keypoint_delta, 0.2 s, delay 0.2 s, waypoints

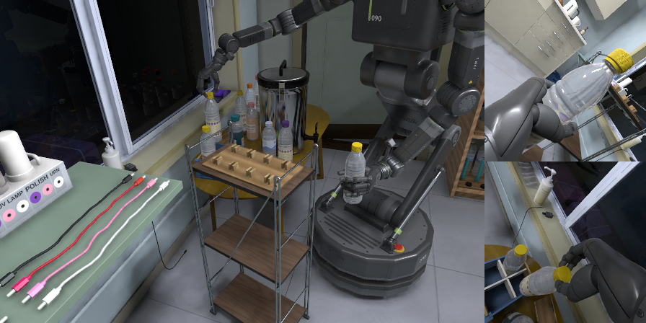R -169 496 1434, 0 100 0, -97 1 -26, 22, tips 16 28 124, 23 66 125, 5 66 125, -10 43 56, -22 42 51. L 307 666 989, -100 1 9, 9 3 100, 27, tips 16 -21 124, 24 -75 128, 4 -51 115, -12 -51 117, -28 -91 108. Base. Camera 1278, -3 51 86, 100 6 0

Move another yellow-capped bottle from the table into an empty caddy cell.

R498500472486500498514500502t502530488i499486495m500484493r500500500l500500500 L500499500499502485502503515t501491499i500502500m500503498r500503499l500499500 B500500500
